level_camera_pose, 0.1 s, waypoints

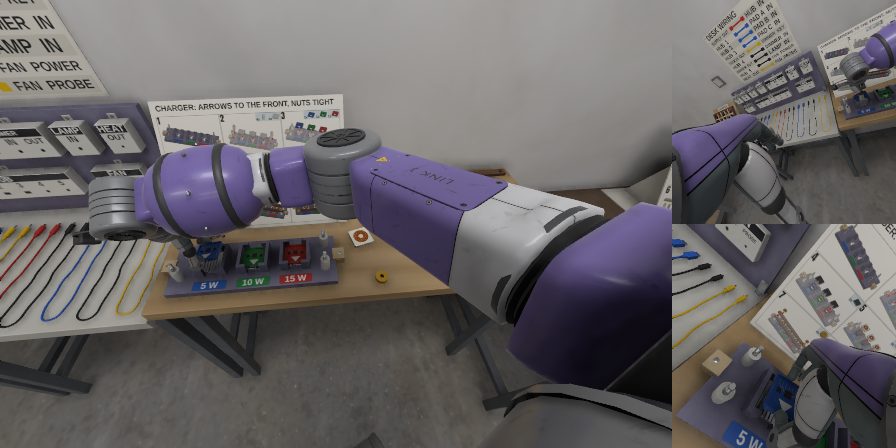R -272 443 306, 13 98 -13, -9 15 99, 28, tips 16 19 107, 16 77 108, 6 45 63, -10 43 56. L -389 123 -134, 0 100 0, 53 0 -85, 96, tips 15 12 123, 21 -106 124, 4 -106 125, -13 -107 122. Base. Head -32 49. Camera 501, 0 75 66, 100 0 0
R432611327513598487491515599028t500500500i500500500m500500500r500500500 L403531216500600500553500415096t500500500i500500500m500500500r500500500 B500500500 E500500

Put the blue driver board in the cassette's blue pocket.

R432611327513598487491515599013t499511496i502487496m500499501 L403531217 E501499
